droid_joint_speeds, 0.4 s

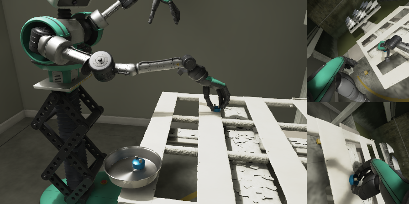R joints 72 16 -44 39 45 -54 -29, 744 -215 19, 22 -28 -93, 82 57 3, 26, tips 15 28 124, 21 71 126, 4 66 124, -12 64 122, -27 66 109. L joints 128 16 -90 80 89 -89 65, 496 -28 335, 0 0 -100, -100 0 0, 96, tips 15 12 123, 21 -106 124, 4 -106 125, -13 -107 122, -28 -104 102. Torso joints 341. Camera 655 -1212 431, -16 91 -38, 99 17 0

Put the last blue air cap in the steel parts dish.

[0.14, 0.12, -0.10, 0.18, 0.09, -0.21, 0.12, 0.90, 0.000, 0.000, 0.000, 0.000, 0.000, 0.000, 0.000, 0.000, 0.000, 0.000, 0.000, 0.000, 0.000, 0.000, 0.000, 0.00, 0.00, 0.00, 0.00, 0.00, 0.00, 0.00, 0.00, 0.000, 0.000, 0.000, 0.000, 0.000, 0.000, 0.000, 0.000, 0.000, 0.000, 0.000, 0.000, 0.000, 0.000, 0.000, 0.000]
